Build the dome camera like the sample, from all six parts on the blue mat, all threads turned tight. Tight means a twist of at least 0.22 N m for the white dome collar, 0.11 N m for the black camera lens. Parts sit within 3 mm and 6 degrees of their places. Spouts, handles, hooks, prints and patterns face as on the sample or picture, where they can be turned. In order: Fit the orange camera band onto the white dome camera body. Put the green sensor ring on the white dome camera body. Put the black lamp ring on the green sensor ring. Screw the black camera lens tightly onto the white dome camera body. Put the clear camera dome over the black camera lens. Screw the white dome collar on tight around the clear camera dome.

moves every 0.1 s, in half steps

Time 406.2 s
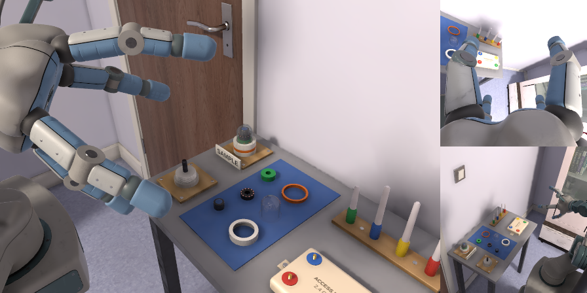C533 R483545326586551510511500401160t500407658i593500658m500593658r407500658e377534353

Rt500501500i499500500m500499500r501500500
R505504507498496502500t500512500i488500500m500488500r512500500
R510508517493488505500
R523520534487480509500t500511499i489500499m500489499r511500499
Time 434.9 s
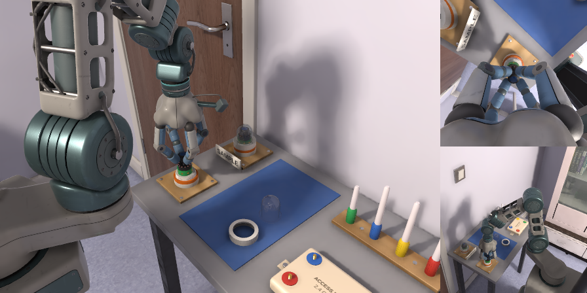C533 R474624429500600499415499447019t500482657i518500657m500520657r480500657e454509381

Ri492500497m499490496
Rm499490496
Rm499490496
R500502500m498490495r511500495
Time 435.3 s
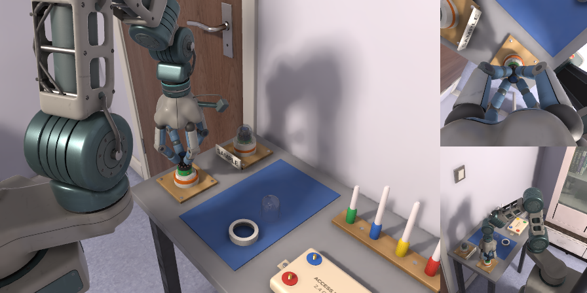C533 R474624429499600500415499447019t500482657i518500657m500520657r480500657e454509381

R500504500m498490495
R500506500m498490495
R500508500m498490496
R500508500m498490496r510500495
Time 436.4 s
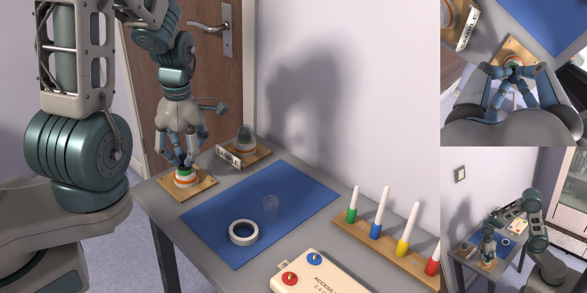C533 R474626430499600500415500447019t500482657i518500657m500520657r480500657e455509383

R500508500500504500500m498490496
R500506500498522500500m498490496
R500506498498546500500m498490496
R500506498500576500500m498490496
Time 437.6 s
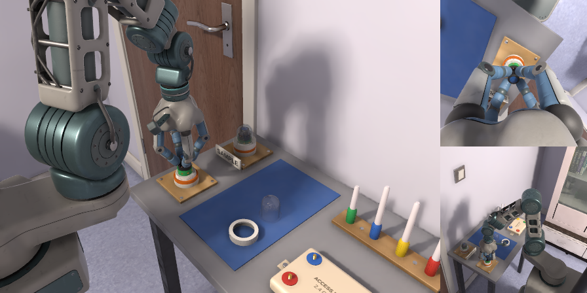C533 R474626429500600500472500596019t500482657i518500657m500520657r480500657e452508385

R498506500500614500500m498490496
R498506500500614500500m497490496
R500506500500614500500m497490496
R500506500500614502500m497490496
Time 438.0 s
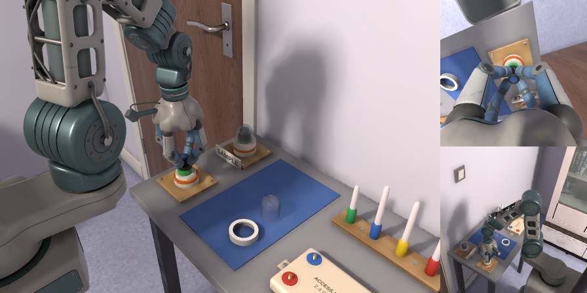C533 R474626429500600500551500586019t500482657i518500657m500520657r480500657e449508387

R500506500500616502500m497490496
R500506502498614500500m497490496
R500504502498614500500m497490496
R500504500500614500500m497490496
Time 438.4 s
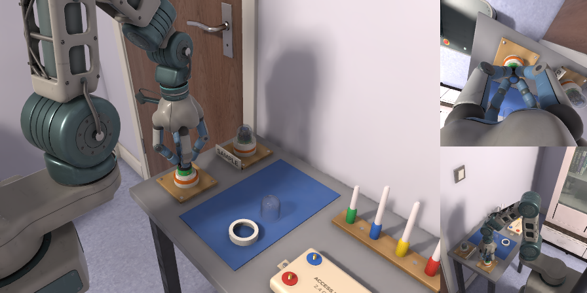C533 R474626430500600500598500520019t500482657i518500657m500520657r480500657e446507390

R502506500500614500500m497490495
R502506500500614500500t499505498m497490495
R502504500500614500500m497490495
R502504500500614500500i494500497m497490496
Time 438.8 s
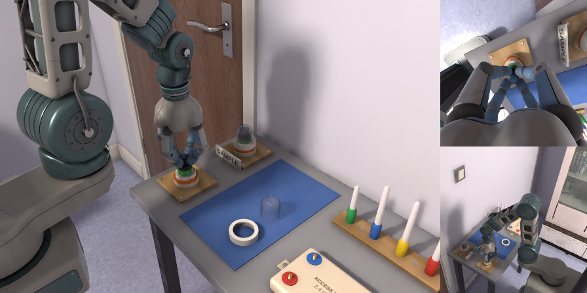C533 R474626430500600500582500442019t500482657i518500657m500520657r480500657e443507393

R502504500500614500500m497490496
R502504500500614500500m497490496
R502504498500610500500t499505498m497490496
R502504498500592500500t499505498m497490496
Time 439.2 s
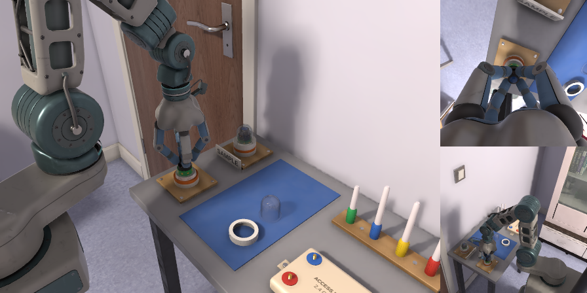C533 R474626430500600500516500401019t500482657i518500657m500520657r480500657e440507396

R500504498500568500500t500504498i495500498m498493497r508500496
R500504500500544500500t500501499i498500499m499498499r503500499
R500504500498528500500t500499500i501500500m500501500r499500500
R500504500498514500500t500497500i503500500m500503500r497500500
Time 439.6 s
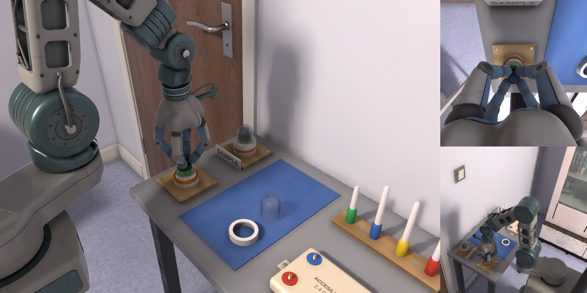C533 R474626430500600499487499401022t500481657i519500657m500522657r479500657e439508397

Rt500495500i505500500m500505500r495500500
Rt500492500i509500500m500508500r492500500
Ri507500500m500505500r495500500
Ri504500500m500502500r498500500
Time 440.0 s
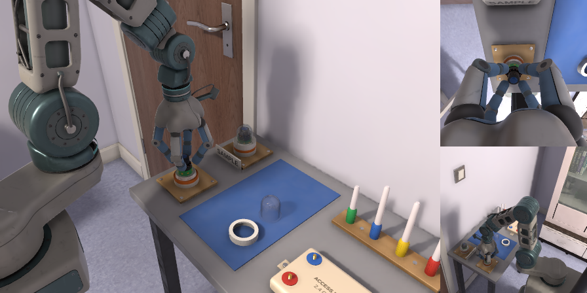C533 R474627430500600499486499401036t500473657i527500657m500528657r472500657e439508398

R500500500500496500500
R500500500500478500500
R500500500500456500500e511498487
R500500500502428500500
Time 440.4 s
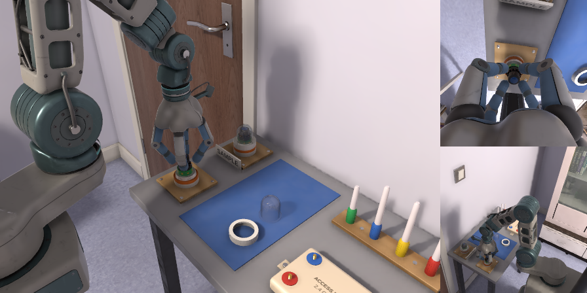C533 R474627430500600499509499400036t500473657i527500657m500528657r473500657e440508397

R502500498502406500500
R500500500500396500500
R500500500500394500500
R500500500500394500500
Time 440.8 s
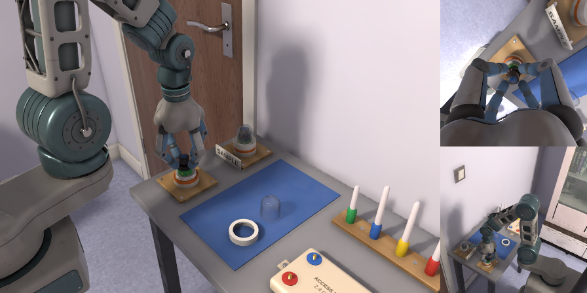C533 R474627430500600500575500433036t500473657i527500657m500528657r473500657e443508394

R500500498500394500500
R500500500500394502500
R500500500500394502500
R500500500500394500500
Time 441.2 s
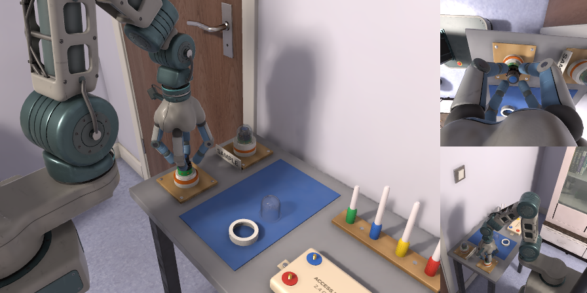C533 R474627430500600500600500505036t500473657i527500657m500528657r473500657e446508392

R500500500500394500500
R500500500500394500500
R500500498500394500500
R498500498500394500500
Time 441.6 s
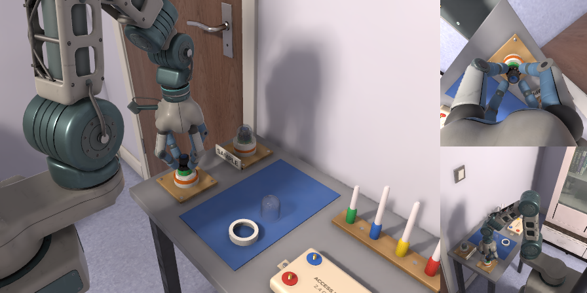C533 R474627430500600500568500574036t500473657i527500657m500528657r473500657e448508389

R500500500500394502500
R500500500500394502500
R500500500500394500500
R498500500500394500500
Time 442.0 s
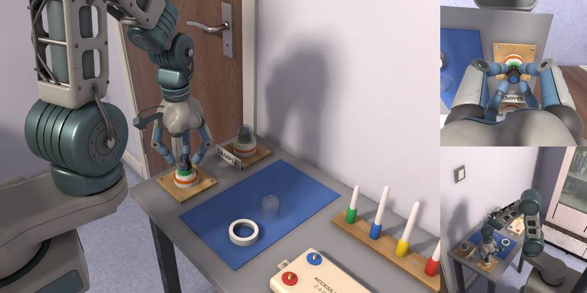C533 R474627430500600500496500600036t500473657i527500657m500528657r473500657e451508387

R500500500500394500500
R500500500500394500500
R500498498500394500500
R500500500500394500500
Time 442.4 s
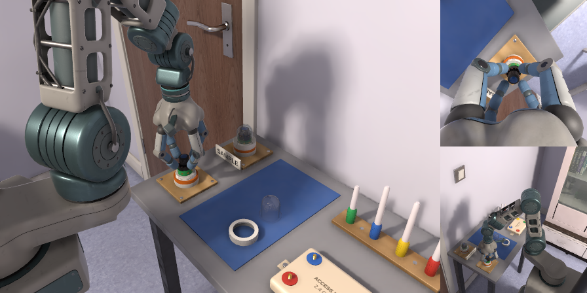C533 R474627429500600499427500569036t500473657i527500657m500528657r473500657e453509385

R500500500500398500500t500504500i495500500m500495500r505500500
R500500500500416500500
R500500500500438500500t500504500m500495500r505500500
R500500500500464500500t500504500i495500500m500495500r505500500
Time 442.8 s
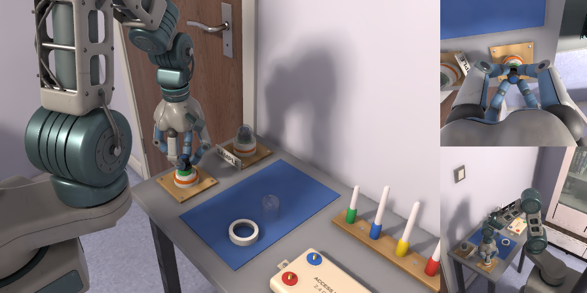C533 R474627430500600499402500520027t500477657i523500657m500523657r477500657e454509384

R500500500500486500500t500504500i495500500m500495500r505500500
Rt500504500i495500500m500495500r505500500
R500500500500508500500t500505500i495500500m500498500r500500499
R500500500500528500500t500502499i496500498m500496498r504500498
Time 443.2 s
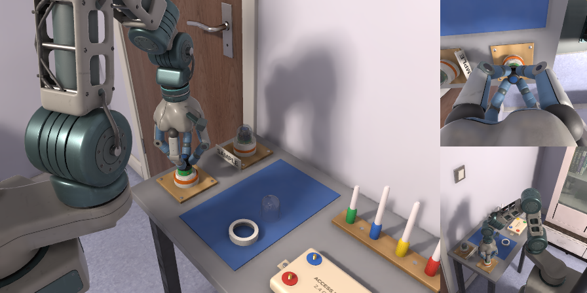C533 R474627429500600499402500521021t500481658i519500658m500520658r479500658e454509384

R500500500500552500500t500505497i490500495m500490495r511500495
R500500500500580500500t500506496i488500494m500487494r514500494
R500500500500602500500t500508496i487500493m500487493r514500493
R500500500500612500500t500508496i486500492m500485492r515500492
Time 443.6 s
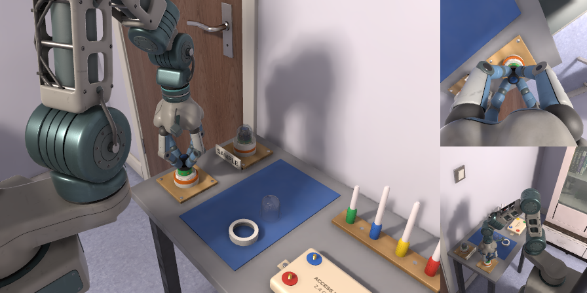C533 R474627430500600500433500574019t500481657i518500657m500519657r481500657e453509385

R500498500500614500500t500509496i484500492m500484492r517500492
R500498500500614500500i484500492
R500498498500614500500r516500492
R500498498500614500500
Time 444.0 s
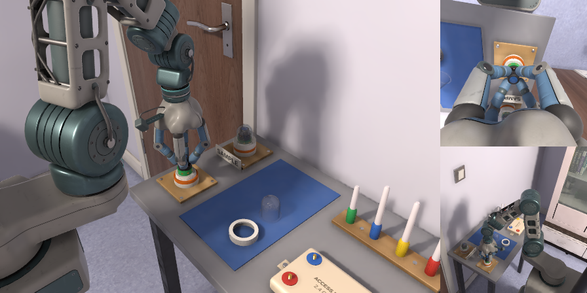C533 R474627430500600500509500600018t500481656i518500657m500519657r481500657e451508387

R500498498498614500500
R500498498498614500500
R500498498500614500500
R500498498500614500500
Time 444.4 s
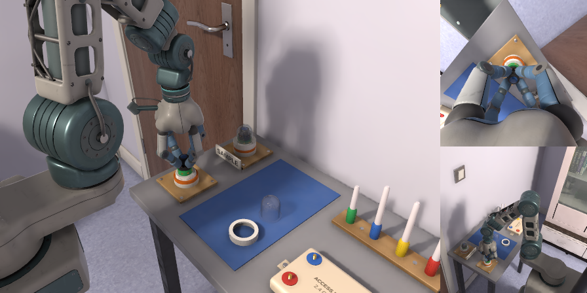C533 R474627430500600500580500560018t500481657i518500657m500519657r481500657e448508389

R500498498500614500500
R500498498500614500500
R500498498500616500500e489500507
R500498498498616500500
